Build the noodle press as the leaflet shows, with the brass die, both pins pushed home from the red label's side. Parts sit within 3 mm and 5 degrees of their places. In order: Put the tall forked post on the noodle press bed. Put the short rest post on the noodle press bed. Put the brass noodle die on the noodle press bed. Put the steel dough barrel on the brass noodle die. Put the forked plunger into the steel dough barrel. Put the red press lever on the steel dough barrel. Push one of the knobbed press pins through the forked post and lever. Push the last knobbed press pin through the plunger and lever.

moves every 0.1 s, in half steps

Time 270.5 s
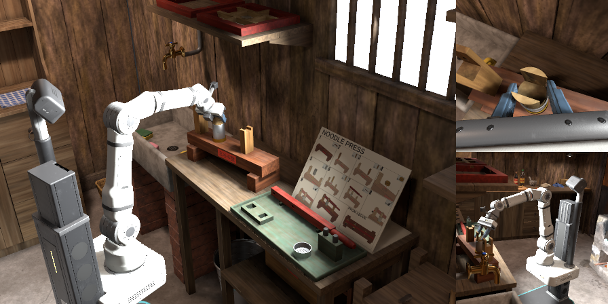C528 R482734762527573562591501458050e403680657

hold
hold
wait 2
R495486490
R490474478
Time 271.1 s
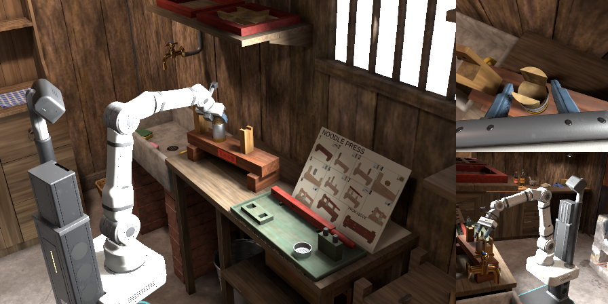C528 R482733762527573562591501458058e403679656

R488466465
R490466457
R498478437498498499500
R507492414498494499484
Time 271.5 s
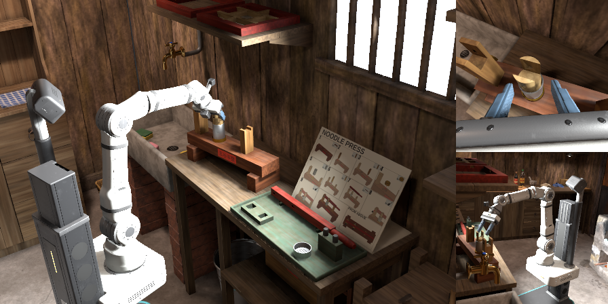C528 R480727752527573562591501459058e398678650

R520508401496490501500
R525520399493484502500
R530528401491478503500
R537530400491476503500
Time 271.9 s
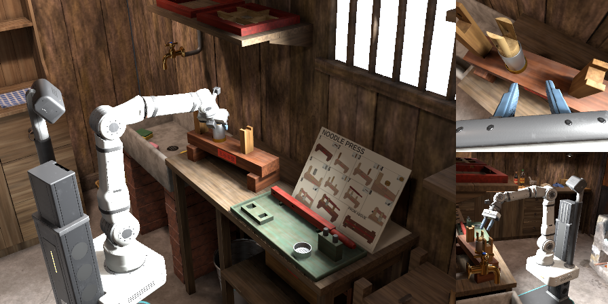C528 R484729734521576562594500467042e394678645

R544530405491476503500
R551532409489476501500
R557532411489474501500
R560532412489474501500
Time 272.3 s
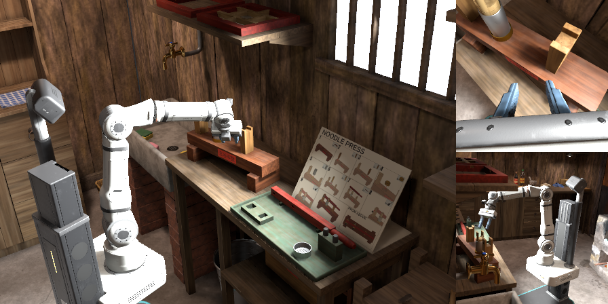C528 R493735714510580559599500484042e402678647

R566530415489476501500
R567530418487476500500
R569532419488476498500
R571532419490476499500
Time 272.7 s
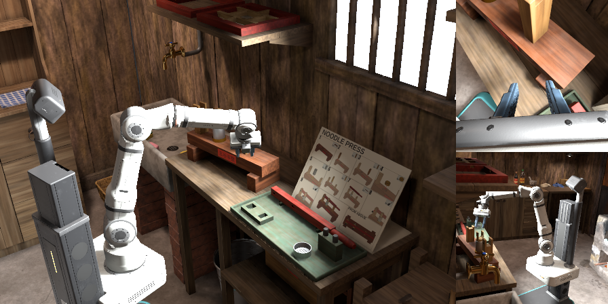C528 R508743694498585553600500505042e418682647

R570530421490476499500
R574530422488474498500
R574530422489474496500
R576530423490476497500
